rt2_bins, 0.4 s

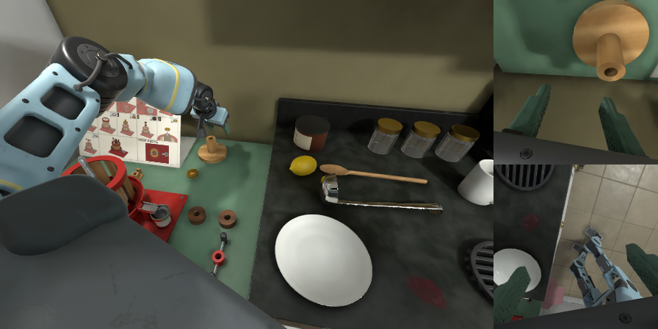R 350 -279 1260, 0 1 -100, -64 -76 -1, 110. L 663 510 932, 49 9 -87, -16 99 1, 56. Base. Head 33 43. Camera 125 41 1414, 61 40 -68, 54 -84 0

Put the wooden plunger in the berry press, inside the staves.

0 128 128 128 128 128 128 0 128 128 128 128 128 128 126 128 130 128 128 128
